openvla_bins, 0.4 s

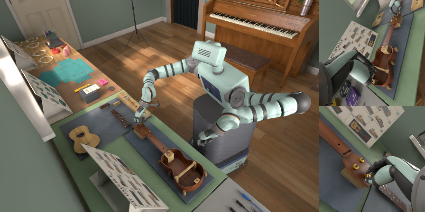R -114 105 1279, 8 76 64, -77 46 -45, 7, tips 12 29 104, 20 48 106, 5 48 105. L 213 187 979, 7 75 66, 99 -12 3, 0, tips 18 -37 68, 15 -41 105, 5 -37 62. Base. Camera 1003, -7 -75 -66

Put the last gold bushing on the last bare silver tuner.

128 130 130 128 128 128 0 128 128 128 128 128 128 128 128 128 128 128 128 128 128 128 0 128 128 128 128 128 128 128 128 128 128 128 128
